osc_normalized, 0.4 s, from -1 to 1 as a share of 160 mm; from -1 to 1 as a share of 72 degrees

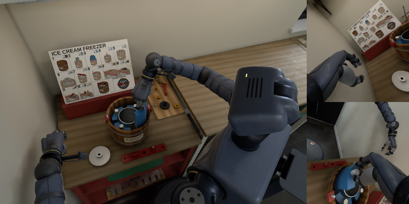R 480 -50 304, 7 4 -100, -29 96 2, 14, tips 15 31 124, 24 61 125, 6 60 125, -10 43 56, -22 42 51. L 590 314 296, 29 -18 -94, -80 49 -34, 32, tips 14 -24 124, 24 -70 125, 6 -71 125, -10 -40 66, -21 -39 60. Base. Camera 105 395 1063, 36 -51 -78, -77 -64 6

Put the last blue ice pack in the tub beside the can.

[0.008, 0.003, -0.401, 0.000, 0.000, 0.000, 1.00, 0.000, 0.000, 0.000, 0.000, 0.000, 0.000, 0.000, 0.000, 0.000, 0.000, 0.000, 0.000, 0.000, 0.000, 0.000, 0.000, 0.000, 0.000, 0.000, 0.000, 0.000, 0.34, 0.000, 0.000, 0.000, 0.000, 0.000, 0.000, 0.000, 0.000, 0.000, 0.000, 0.000, 0.000, 0.000, 0.000, 0.000, 0.000, 0.000, 0.000]
